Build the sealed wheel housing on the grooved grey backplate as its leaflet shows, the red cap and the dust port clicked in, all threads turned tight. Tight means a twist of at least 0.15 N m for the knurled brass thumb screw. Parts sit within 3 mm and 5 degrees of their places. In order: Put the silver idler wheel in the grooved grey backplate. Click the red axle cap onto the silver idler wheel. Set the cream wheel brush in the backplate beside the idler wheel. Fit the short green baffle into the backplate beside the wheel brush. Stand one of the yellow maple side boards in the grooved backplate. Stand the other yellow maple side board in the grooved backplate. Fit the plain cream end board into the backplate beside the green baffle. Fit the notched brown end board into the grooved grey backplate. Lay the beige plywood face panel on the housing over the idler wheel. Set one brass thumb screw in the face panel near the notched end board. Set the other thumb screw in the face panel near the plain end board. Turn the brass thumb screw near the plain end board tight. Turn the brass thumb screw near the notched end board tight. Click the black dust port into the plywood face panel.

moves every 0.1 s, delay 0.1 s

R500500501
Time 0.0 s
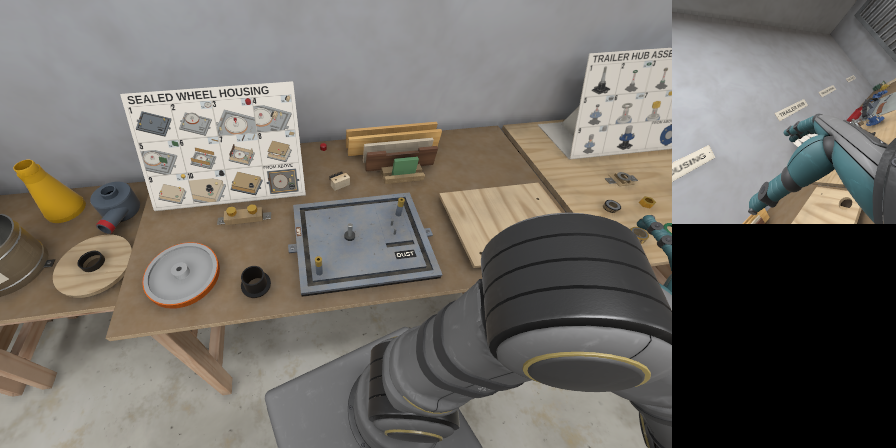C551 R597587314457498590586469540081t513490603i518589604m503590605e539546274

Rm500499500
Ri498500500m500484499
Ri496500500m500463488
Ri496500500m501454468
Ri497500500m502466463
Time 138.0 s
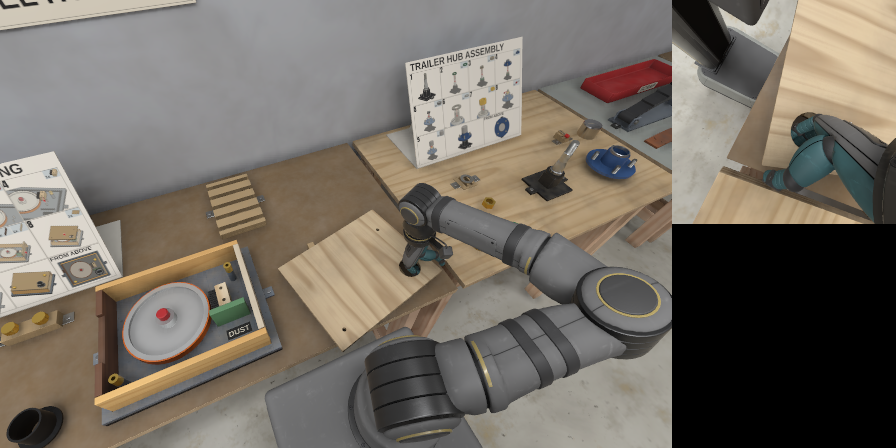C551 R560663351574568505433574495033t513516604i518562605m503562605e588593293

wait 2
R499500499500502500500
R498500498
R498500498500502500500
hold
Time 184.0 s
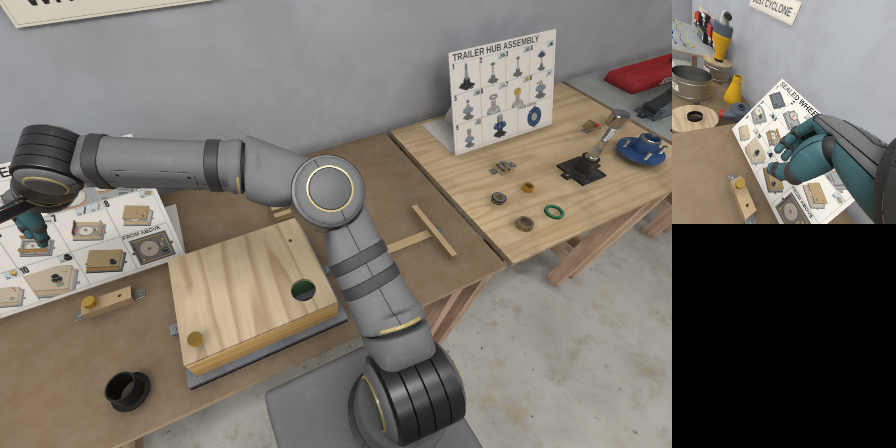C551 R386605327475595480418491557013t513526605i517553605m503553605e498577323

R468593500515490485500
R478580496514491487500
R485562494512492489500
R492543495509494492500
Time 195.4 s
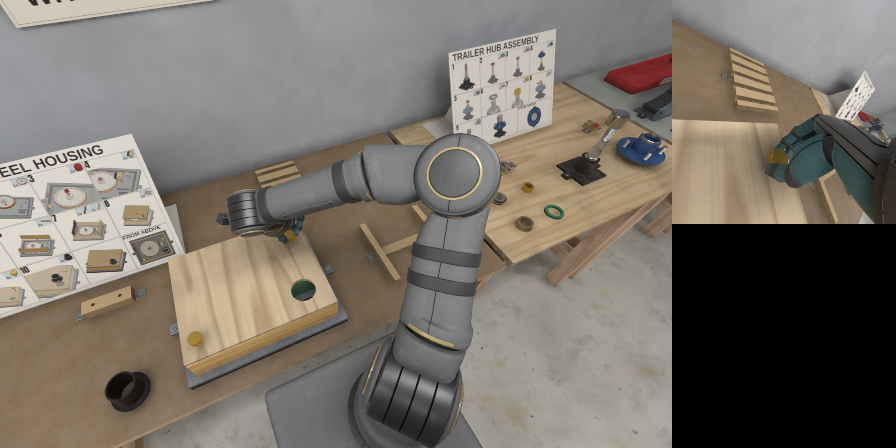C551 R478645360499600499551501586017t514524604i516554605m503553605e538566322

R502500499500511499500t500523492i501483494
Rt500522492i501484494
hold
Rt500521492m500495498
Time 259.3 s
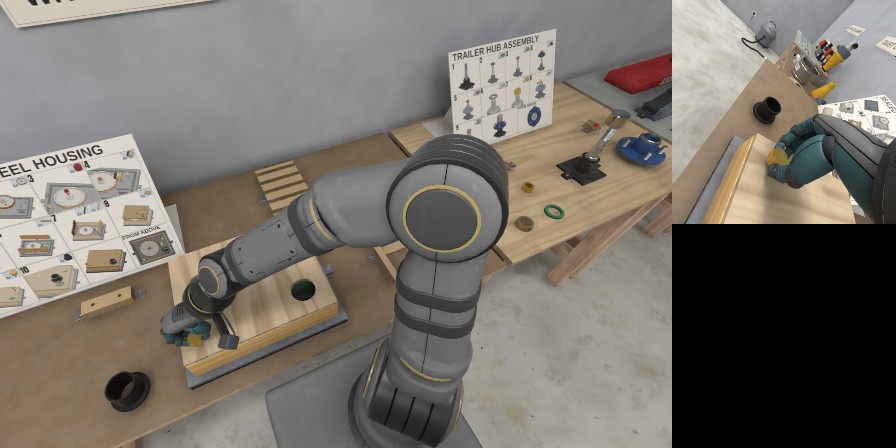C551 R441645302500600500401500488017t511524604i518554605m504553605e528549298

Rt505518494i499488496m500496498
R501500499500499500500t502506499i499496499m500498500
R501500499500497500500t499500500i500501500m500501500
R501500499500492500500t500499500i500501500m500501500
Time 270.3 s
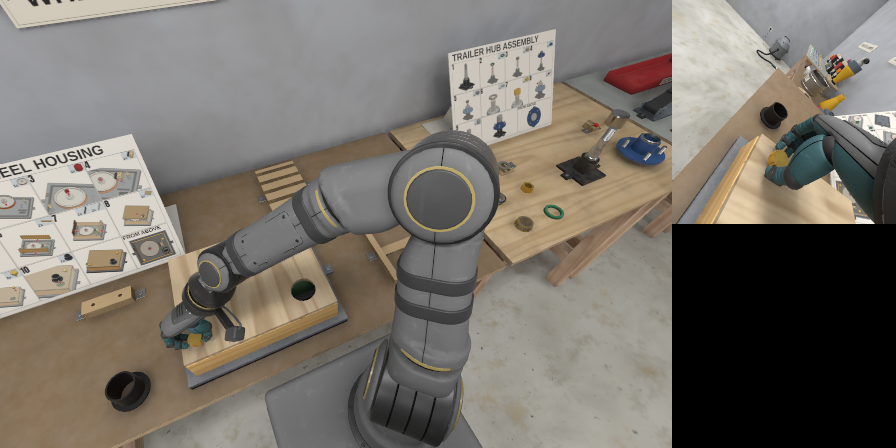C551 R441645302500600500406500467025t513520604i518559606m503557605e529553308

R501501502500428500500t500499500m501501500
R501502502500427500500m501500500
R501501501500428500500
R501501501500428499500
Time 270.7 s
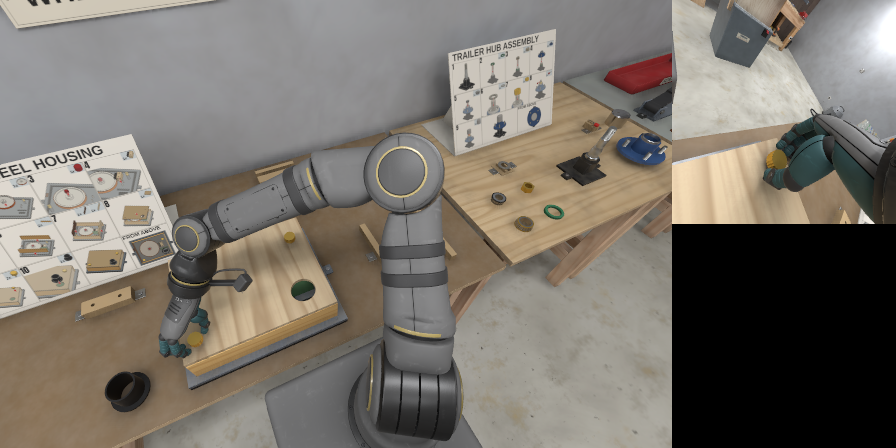C551 R441645302500600500454500411030t513518604i518560606m503560605e523569326

R501500501500428499500
R501500501500427499500
R501499500500427499500
R501499500500427500500
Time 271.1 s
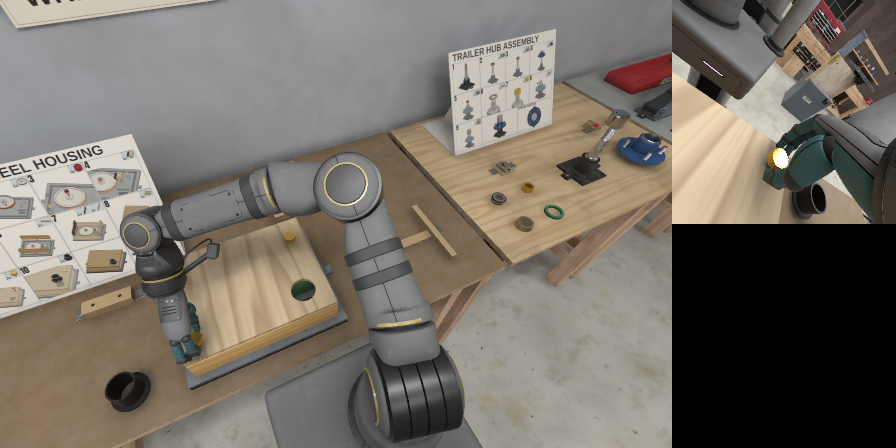C551 R441645302500600500529500404030t513518604i518560606m504560605e507580330

R501498500501427500500
R501498500501431500500
R501498500501449500500
R501498499500470499500
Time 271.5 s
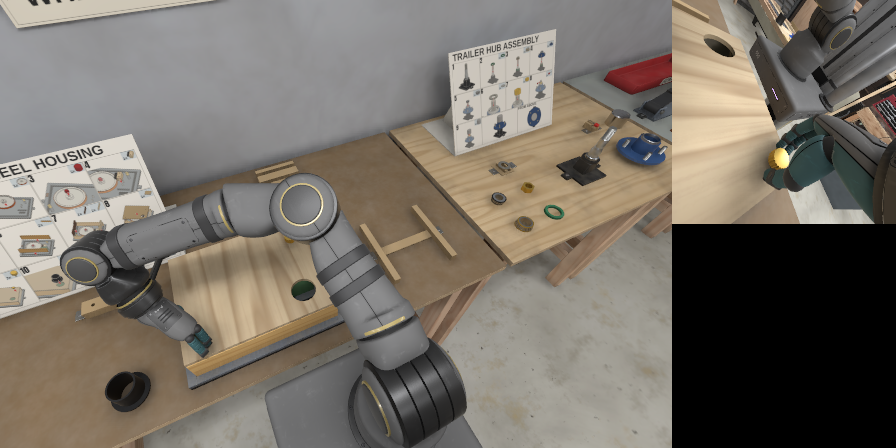C551 R441645302499600500588500452030t513518604i518560606m504560605e493585324

R501498500
hold
hold
hold
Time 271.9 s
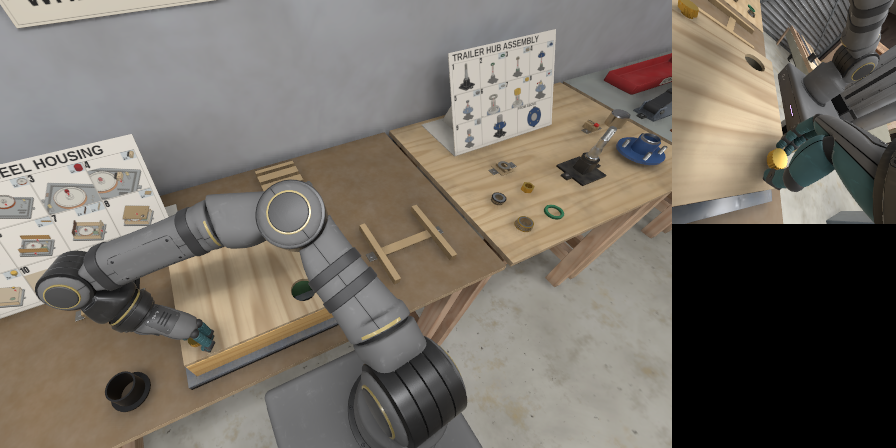C551 R441645302500600500597500476030t513518604i518560606m504560605e490585322

R501499500500501501500t500502500i500496500m500498500
R501500500500502501500t500504500i500494500m500495500
R501500500500504501500t500504500i500494499
R501500501500506500500t500504500i500495499m500495500
R501499501500512500500t500499500i500499500m500498500
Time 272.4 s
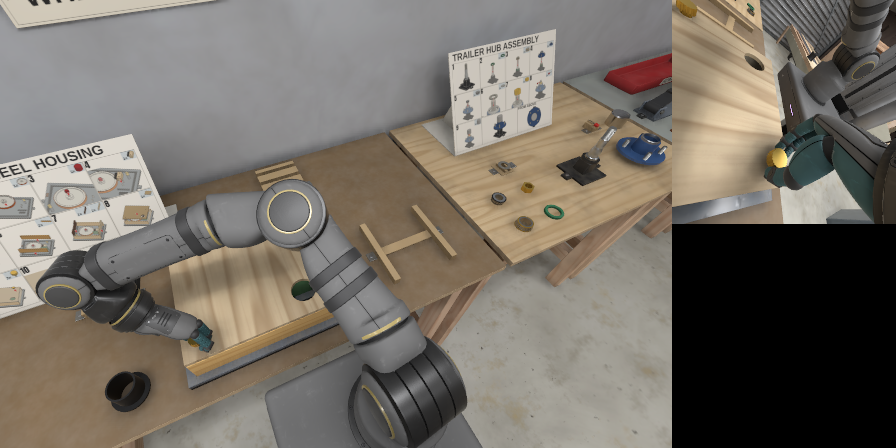C551 R441645302500600500597500475023t513521604i518556606m504557605e490584322

R501499501500520500500t500509498i500493498m500498499
R501499501500536500500t502519494i499487496m500496498
R500500500500550500500t503526491i499483494m500493497e522498514
R501499500500562500500i499483494
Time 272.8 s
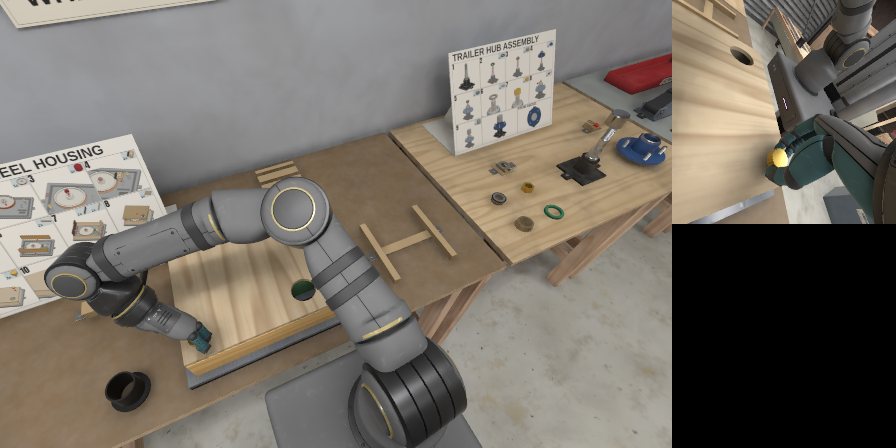C551 R442645302500600500591500458019t512523604i518554605m504554604e492584324

R501499500500567500500t504525491i499482493m500493498
R501499500499569500500
R500499500499570500500
R500499500499570500500t505525490
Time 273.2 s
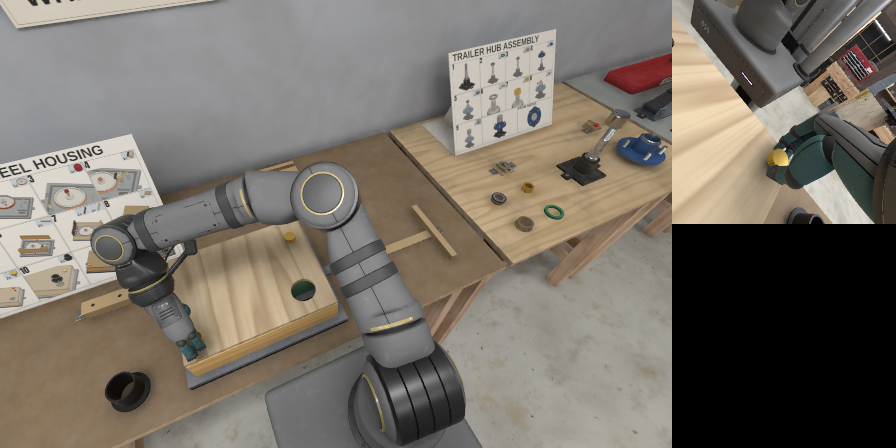C551 R441645302500600501544501410017t512523604i518553605m503552604e503581328

R500499501500570500500
R501499500500569500500
R501499500500569500500
R501499500499569501500t505524491i499483494
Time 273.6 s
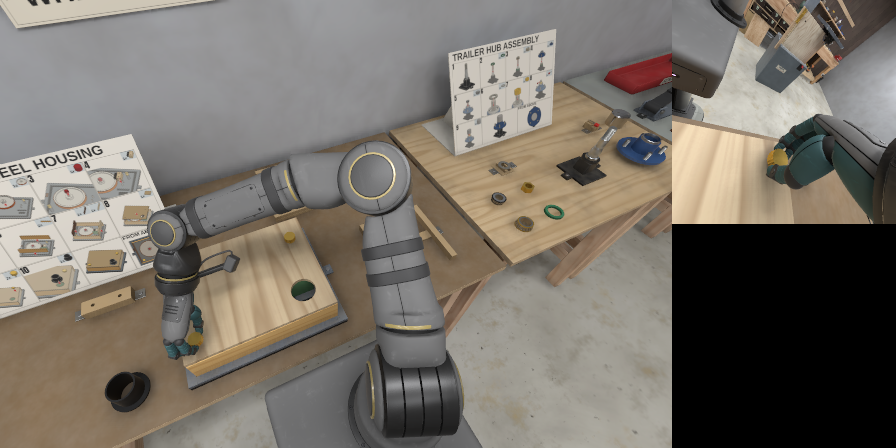C551 R441645302501600501472501404017t512523604i518553605m503552605e519572327

R501499500499570501500
R501499500500570501500t505522492i498485494m501495497
R501500500500566500500t506520493i497486495m501496498
R501500501500549500500t506518494i498487495
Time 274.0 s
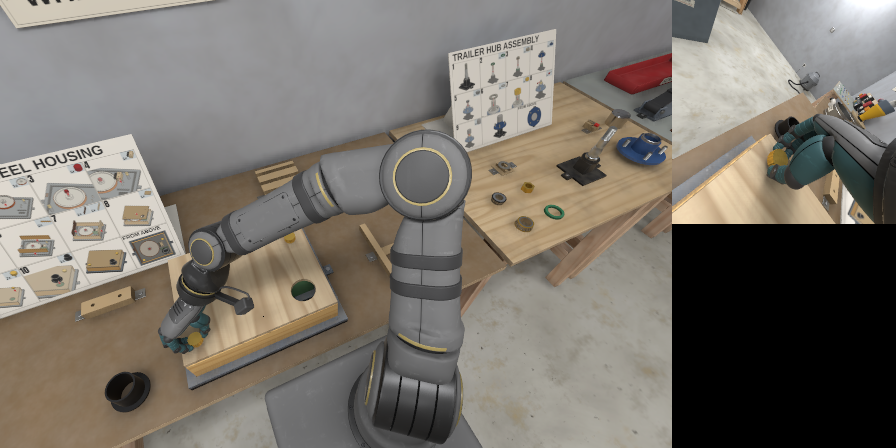C551 R441645302500600500414500449017t511523604i519553605m503553605e529558314

R501500501t506517494i499487495
Rt506518494
Rt505520493i499484494m500494498
Rt505523491i499481493m500493497
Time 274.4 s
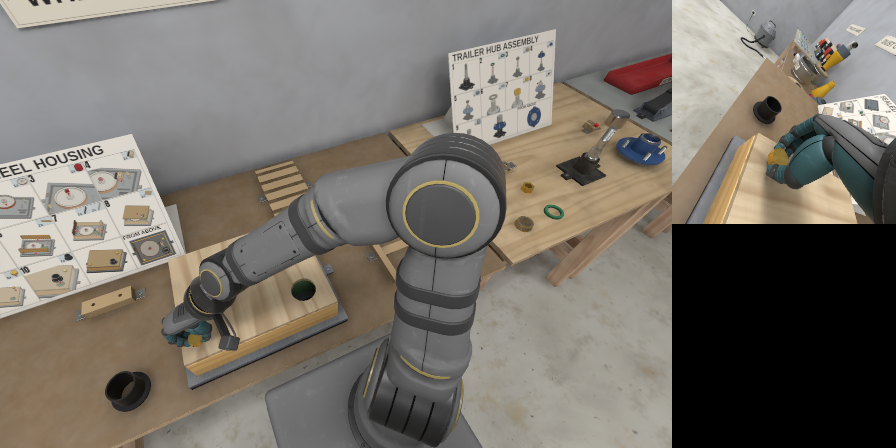C551 R441645302500600499401500489017t513524604i518554605m504553605e528550300

Rt505524491
Rt503518494i498485495m500495498
R501499499501498500500t501506499i498495499m500498500
R501499499501496500500t500499500i499501500m500501500
R501500499501491500500t500499500i500501500m500501500
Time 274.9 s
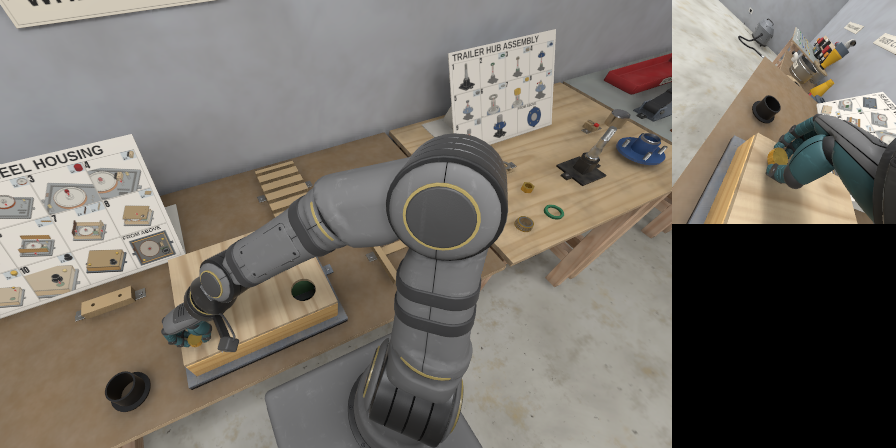C551 R441645302500600500400500490018t513523604i519555606m503553605e528549299

R500500500500484500500t500498500i500501500m500502500
R500499500500466500500t500497500i500502500m500502500
R500499500500449500500t500495500i500505499m500505500
R500499501500436500500i499504499m501505500
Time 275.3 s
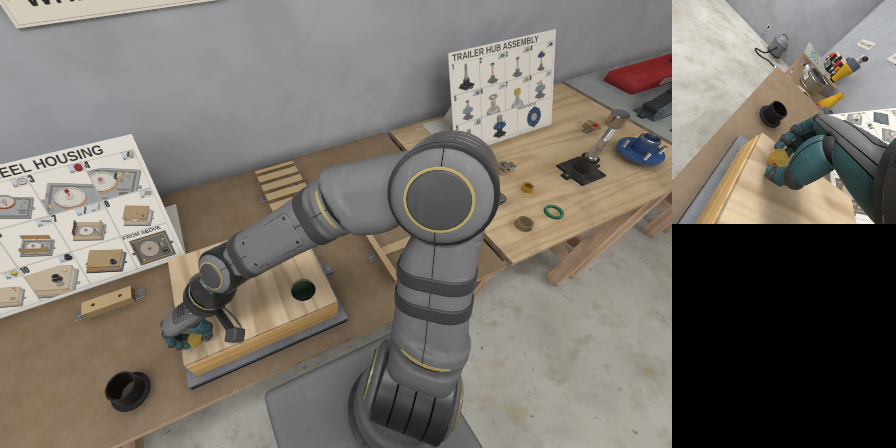C551 R441645302500600500405500470024t513521604i519558606m503556605e529552305

R500500502500430500500t500498500
R501501502500428500500m500501500
R501501501500427500500
R501501501500427499500
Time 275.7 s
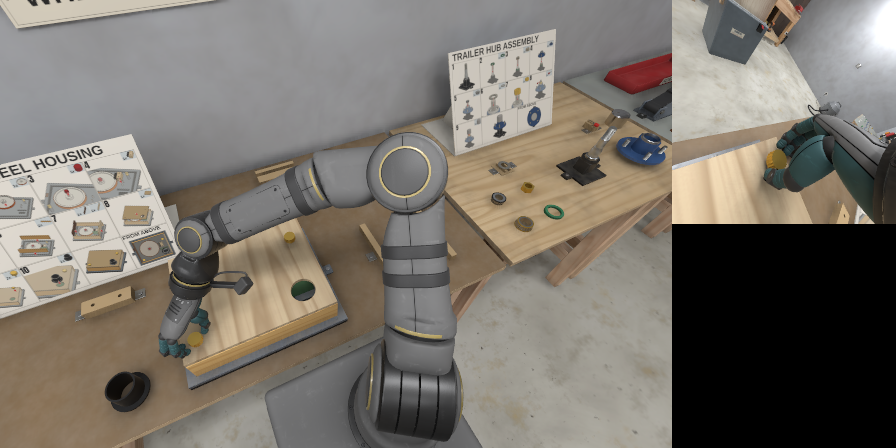C551 R441645302500600500450500414030t513518604i518561605m504561605e526567324

R501501501500427499500
R501500501500427499500
R501500500500427499500
R501499500500427500500
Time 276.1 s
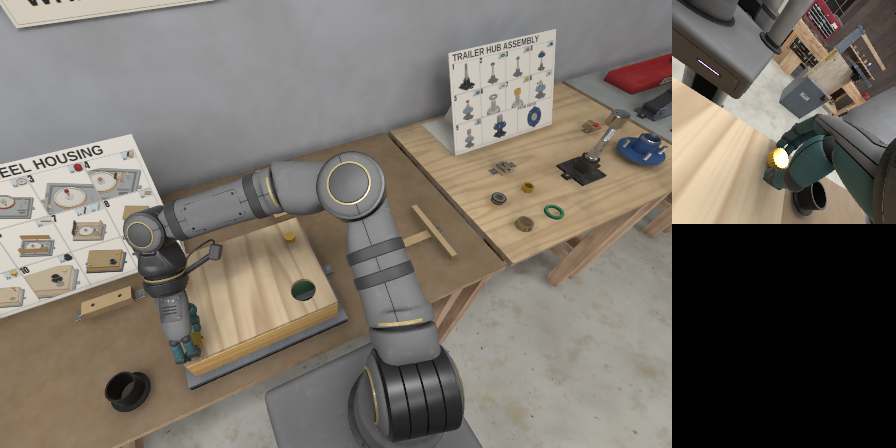C551 R441645302500600500525500403030t513518604i518561605m503560605e510579330

R501499500500427500500
R501498500500427500500
R501498500501430500500
R500498499501449499500
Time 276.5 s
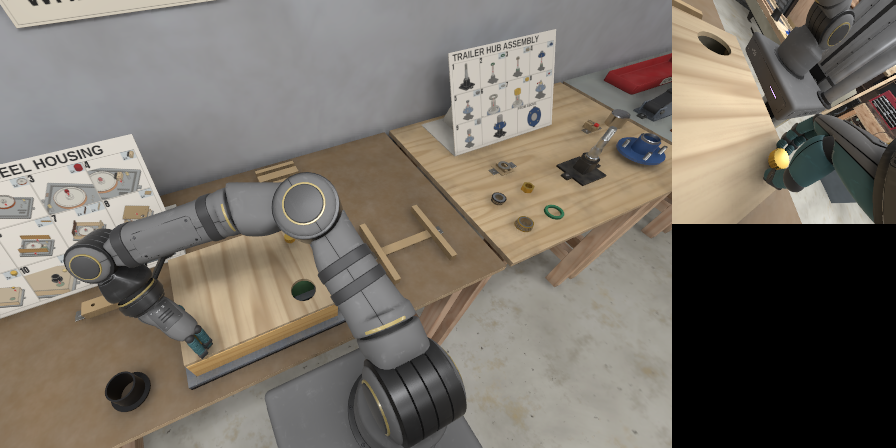C551 R442646302499600499586500449030t513518604i518561605m503560605e495585326

R500498500501470500500
R501498500
hold
R501499500500499500500
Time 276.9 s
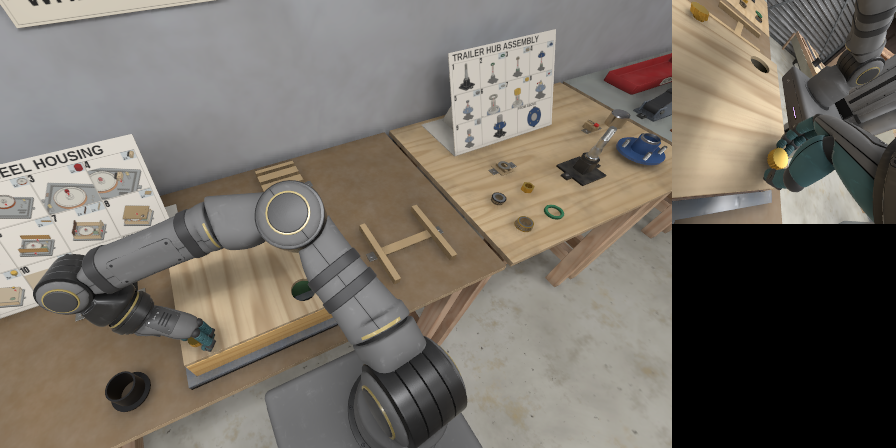C551 R441645302500600500598500482030t513518604i518561605m503560605e490585322

hold
hold
R501499501500501500500t500502500i500498500m500498500
R501499501500502500500t500504500i500496500m500495500
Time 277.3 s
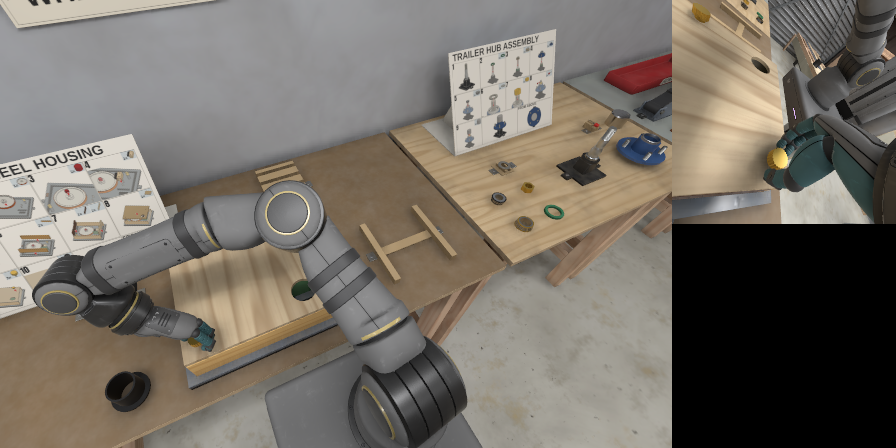C551 R441645302500600500598500483030t513518604i518561605m503560605e490585322

R501499501500504500500
R501500500500506500500t500504500i500496500m500495500
R501500500500512500500i500496500m500496500
R501500500500520500500t500498500i500496500
